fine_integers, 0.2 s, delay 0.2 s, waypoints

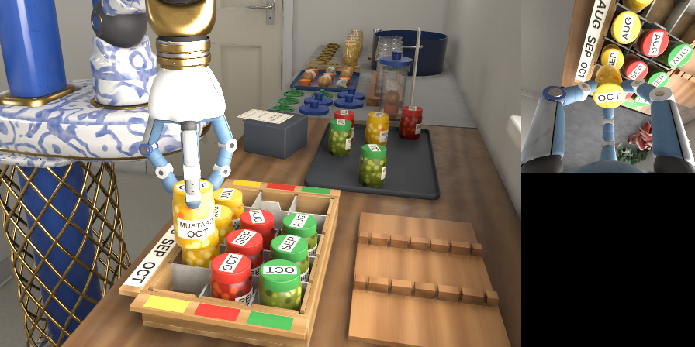R 391 -471 165, 0 0 -100, 99 -12 0, 42, tips 0 -26 146, 24 16 146, -27 16 147. Base. Camera 612 -1012 427, -22 89 -39, 97 24 0
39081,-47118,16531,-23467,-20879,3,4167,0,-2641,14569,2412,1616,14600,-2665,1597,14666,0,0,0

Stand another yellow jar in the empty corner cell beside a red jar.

38562,-50249,14043,-23885,-20515,67,2692,0,-1318,14010,392,768,13703,-441,560,13666,-11,-62,0
